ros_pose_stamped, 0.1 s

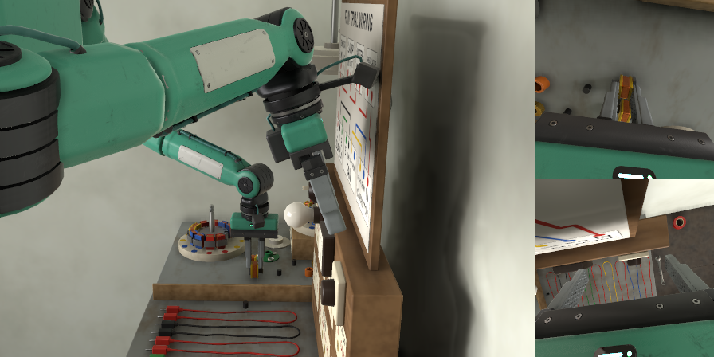R 574 -247 409, 35 0 -94, 0 -100 0, 110. L 460 351 44, 0 0 -100, -100 6 0, 17. Base. Camera 502 -928 653, -1 96 -30, 100 1 1
right_pose: {position: {x: 0.5737, y: -0.2465, z: 0.4089}, orientation: {x: -0.984, y: 0.000, z: -0.176, w: 0.000}}
right_gripper: {position: 0.1100}
left_pose: {position: {x: 0.4599, y: 0.3511, z: 0.0442}, orientation: {x: -0.687, y: 0.727, z: 0.000, w: 0.002}}
left_gripper: {position: 0.0172}
base: {forward: 0.0000, left: 0.0000, turn_left: 0.000}

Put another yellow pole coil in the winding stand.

right_pose: {position: {x: 0.5732, y: -0.2465, z: 0.4094}, orientation: {x: -0.984, y: 0.000, z: -0.176, w: 0.000}}
left_pose: {position: {x: 0.4568, y: 0.3590, z: 0.0742}, orientation: {x: -0.730, y: 0.684, z: 0.000, w: 0.002}}
left_gripper: {position: 0.0072}
